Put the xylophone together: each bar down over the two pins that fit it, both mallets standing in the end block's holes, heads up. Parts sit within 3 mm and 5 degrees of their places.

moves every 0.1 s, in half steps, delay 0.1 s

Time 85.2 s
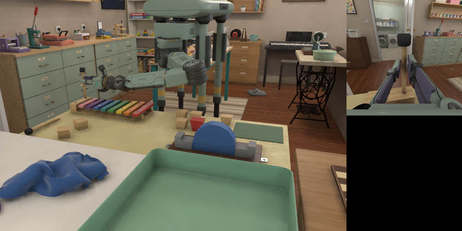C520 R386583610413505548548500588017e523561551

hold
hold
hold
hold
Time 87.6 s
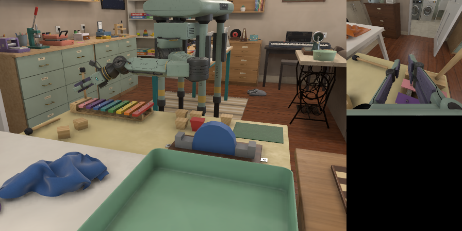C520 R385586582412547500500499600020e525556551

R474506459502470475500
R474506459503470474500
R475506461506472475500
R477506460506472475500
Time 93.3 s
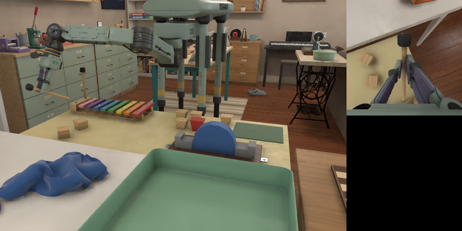C520 R361576546471590467425500567010e467527556

R509486524484528518500
R512486530485528520500
R513488532485528520500
R513488533486528522500
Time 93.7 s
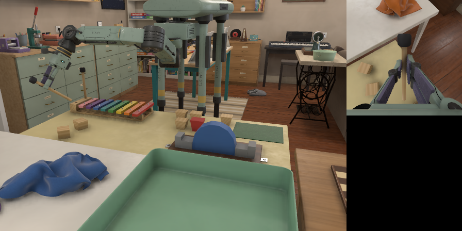C520 R363573551452580464441500580010e479526554

R515490537488528521500
R516490539489528523500
R517490541489530523500
R518490538491530524500
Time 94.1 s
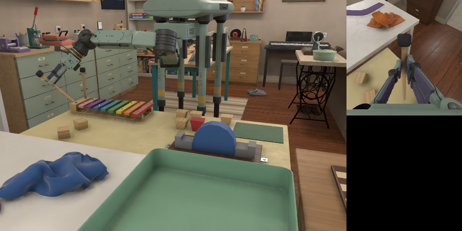C520 R366571559433567469458500591010e492529551

R517490541491530524500
R517490541494528525500
R517490541496528524500
R517490541497528526500
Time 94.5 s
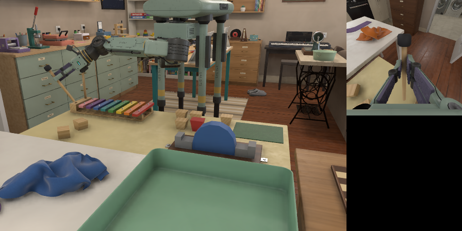C520 R370569568417553481478500598010e504538549

R517490541497530526500
R517490541498530525500
R517490541499528527500e549546506
R517490541501528526500e539542508
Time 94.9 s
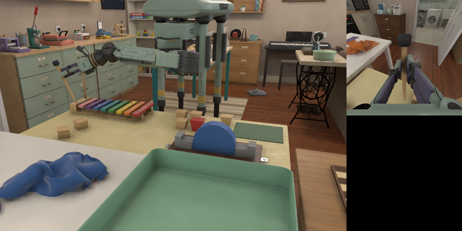C520 R373566576407536499499500600010e515550549

R517490541503528525500e539530508
R519490540505530524500e534512506
R516492539505530524500e526494508
R513494532505528524500e518474505
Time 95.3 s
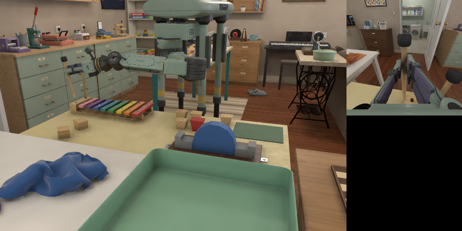C520 R377564585403518519519500598010e523556551

R511500524506524522500e508464503
R510514517504514514500e501490502
R508528518e504524500
R503520512e502530499
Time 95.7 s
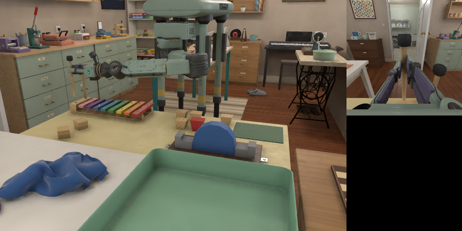C520 R379566590406505533533501595010e525553552

Re502512499
R501500502
hold
hold
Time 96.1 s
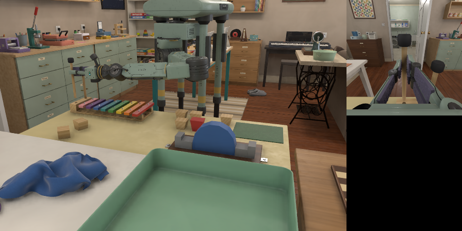C520 R380568591406505533533501595010e525557552

hold
R502514499
R504528498503502501500
R503530496
R501524497
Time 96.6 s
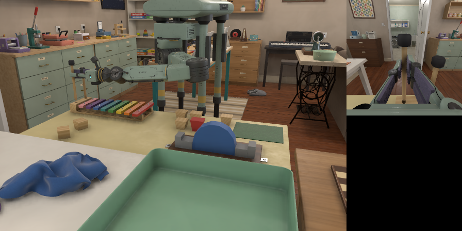C520 R380571591406504533533500594010e526558552

R500524500
R501528502
R500532500
R500532500
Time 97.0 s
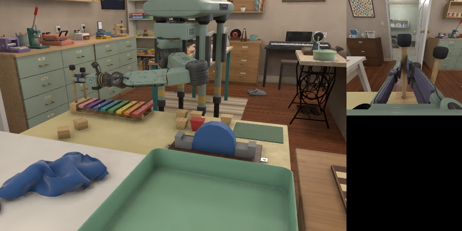C520 R380577591406504533533500594010e526562552

R500528500
R500520500
R500512500
R500506500500500500510
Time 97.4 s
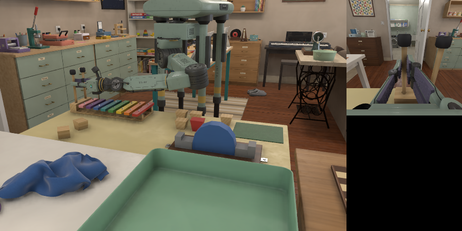C520 R380582591406504533533500594010e525566552

R500500500500500500506
hold
hold
hold
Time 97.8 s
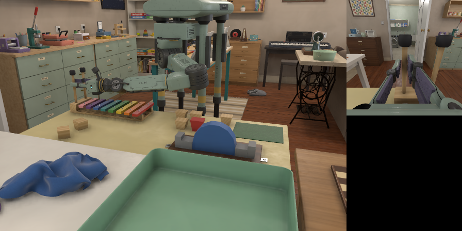C520 R380582591406504533533500594017e525566552

hold
hold
hold
hold
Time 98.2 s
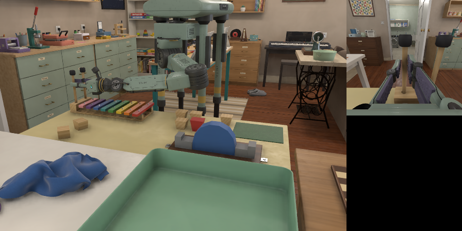C520 R380582591406504533533500594017e525566552

hold
hold
R511500495e511504506
R523500492e528486507
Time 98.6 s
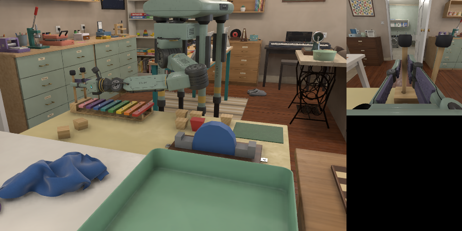C520 R380582591406504534534500594017e525566552

R536498488e534466511
R544496486500500500515e542450514
R557484480
R570470474500500500535
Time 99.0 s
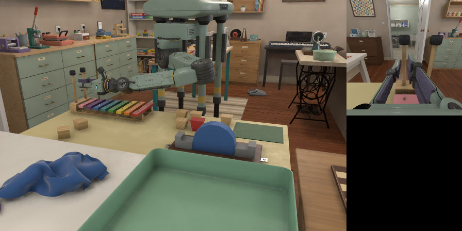C520 R388582588406504533533499594018e532561554

R571460473
R564458477500500500532
R550466483
R534474488
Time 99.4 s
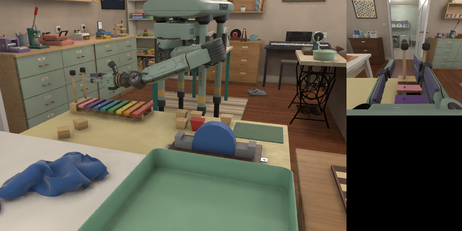C520 R403574583406505533533500595050e544540563

R517486494
hold
hold
hold
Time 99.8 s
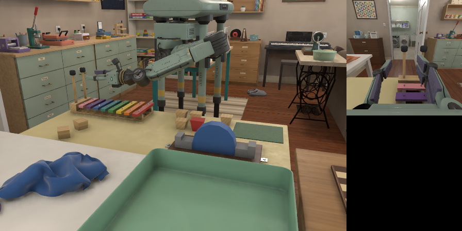C520 R406571582406504533533500594060e547533567

hold
hold
hold
hold
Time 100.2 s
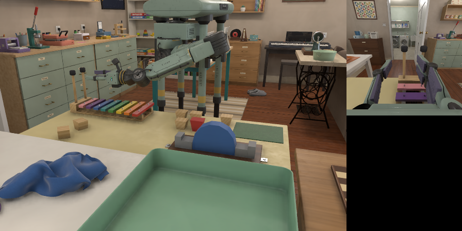C520 R406571582406504533533500594060e547533567

hold
hold
hold
hold
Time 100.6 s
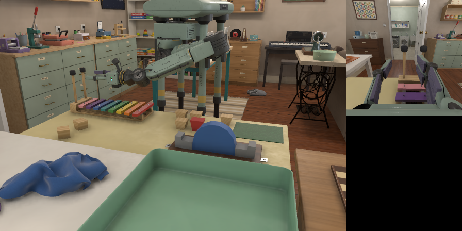C520 R406571582406504533533500594060e547533567

done
